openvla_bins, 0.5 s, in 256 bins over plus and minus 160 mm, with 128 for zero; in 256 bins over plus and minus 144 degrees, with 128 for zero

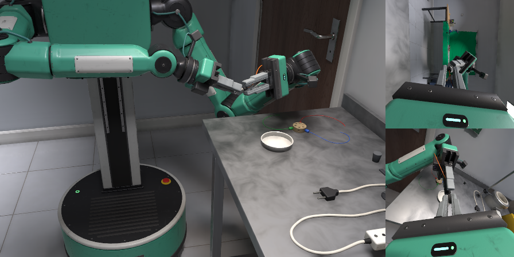R 111 -105 960, 90 29 33, 38 -16 -91, 10. L 147 -109 976, -84 34 -41, -19 -91 -37, 17. Camera 1369, 0 -87 -49

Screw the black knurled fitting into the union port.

128 128 128 128 128 128 1 129 128 129 164 113 146 38
